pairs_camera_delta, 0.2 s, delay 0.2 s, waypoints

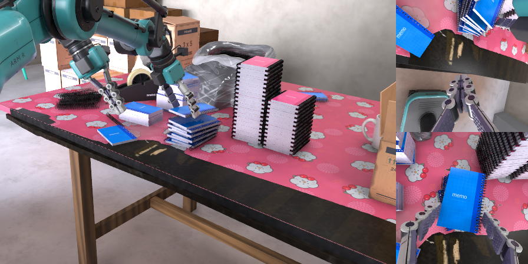R -38 -69 1216, 33 73 60, 64 30 -71, 85. L -208 -66 1097, 50 83 24, 85 -42 -31, 0. Camera 1344, 4 -93 -37

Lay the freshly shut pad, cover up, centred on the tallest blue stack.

R: position x=-4 y=+14 z=+14 rotation rx=+0.8 ry=-4.2 rz=-1.6 grip=-6 | L: position x=+0 y=+0 z=+0 rotation rx=+0.0 ry=+0.0 rz=+0.1 grip=+1
